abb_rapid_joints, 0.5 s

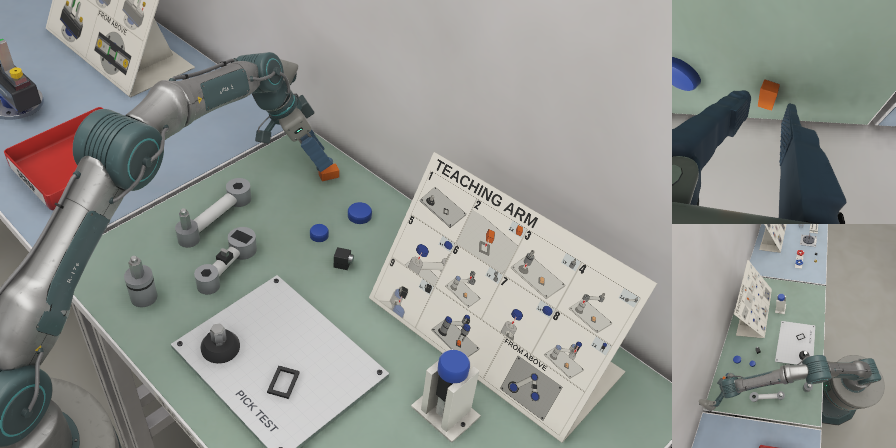R joints -17 50 57 -22 53 48, 816 165 56, 42 -18 -89, 36 93 -1, 42. Torso joints 17. Base. Camera -37 -832 1134, 48 53 -70, 74 -67 0
MoveAbsJ [-17.1,50.4,56.5,-21.6,53.1,48.1], vmax, fine, tool0;
g_MoveTo 41.8;
Set_torso [17.3];
Set_base [0.0,0.0,0.0];

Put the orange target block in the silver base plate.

MoveAbsJ [-16.3,50.4,57.4,-24.5,50.9,51.3], vmax, fine, tool0;
